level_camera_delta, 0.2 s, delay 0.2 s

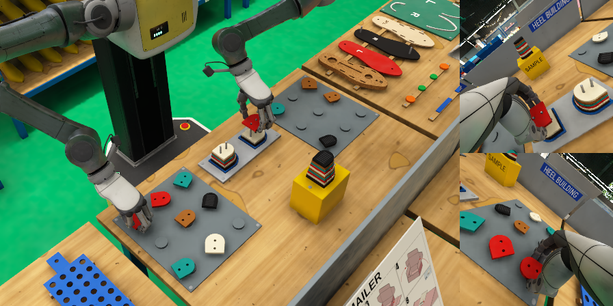R -236 1013 702, 0 100 0, 79 0 -61, 40, tips 14 22 134, 26 78 136, 7 77 135, -11 44 66. L 67 953 995, 0 100 0, -74 0 68, 48, tips 13 -20 134, 26 -83 135, 7 -84 135, -11 -47 60. Base. Camera 1837, 0 74 67, 100 0 0

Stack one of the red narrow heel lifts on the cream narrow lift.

R500500500500500500485t501520496i499489498m500491498r500501495 L500542500500500500486t500495500i500502500m500503500r500500500 B500500500
